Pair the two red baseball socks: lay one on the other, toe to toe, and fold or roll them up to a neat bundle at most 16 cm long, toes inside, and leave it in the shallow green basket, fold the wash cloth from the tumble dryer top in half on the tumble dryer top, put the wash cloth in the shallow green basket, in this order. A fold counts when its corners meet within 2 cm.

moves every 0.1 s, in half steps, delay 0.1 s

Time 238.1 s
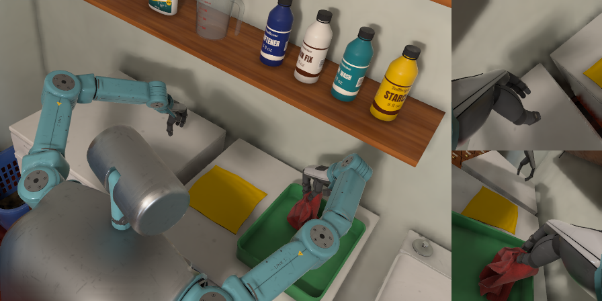C542 R600743476500600500447500585003t515533625i521550625m501551626e582700396 L493749543501600500453500412046t515483625i521423625m504422625e416685491

R487510523
R489518517
R492514511
R497506504
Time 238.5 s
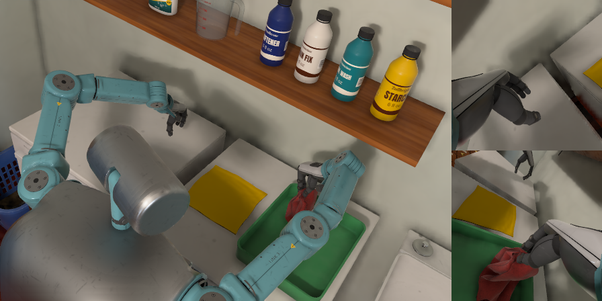C542 R597745481500600500448500586003t514533625i521550625m501551626e576700401 L493749543501600500453500412046t515483625i521423625m504422625e416685491

hold
hold
hold
hold
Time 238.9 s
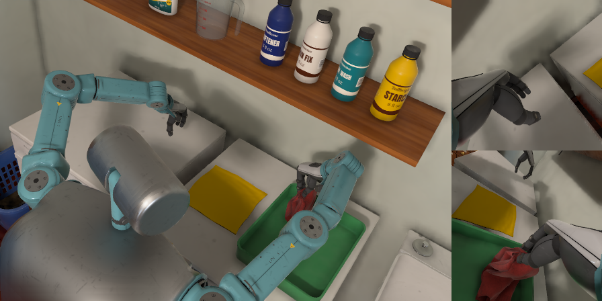C542 R597745481500600500448500586003t514533625i521550625m501551626e576700402 L493749543501600500453500412046t515483625i521423625m504422625e416685491

R504500498503500501500
R517504482510502506500
R533508464520504512500
R541510455526508513500
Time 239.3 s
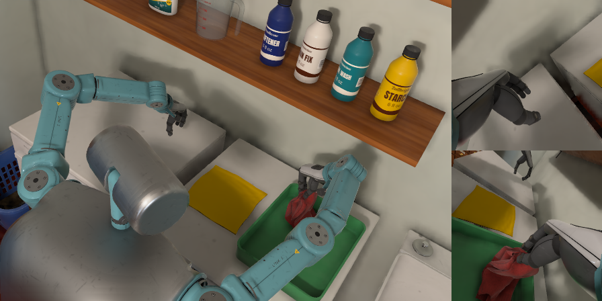C542 R599746479498600504449495586003t514533625i521550625m501551626e580702398 L492749544501600500453500412046t515483625i521423625m504422625e416685491

R540514456526508513500e550536416
R534520461523506513500e534532432
R533526464520506512500
R532532467519508510500
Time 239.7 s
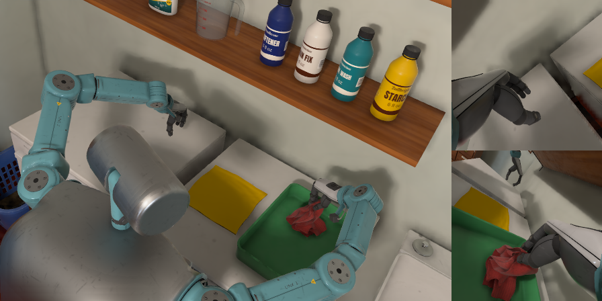C542 R607749471489597522455475586003t514533625i521550626m501552626e591710381 L493749543501600500453500412046t515483625i521423625m504422625e416685491

R530534468518508508500
R526534472515506508500
R522536477514506508500
R517538482513504507500
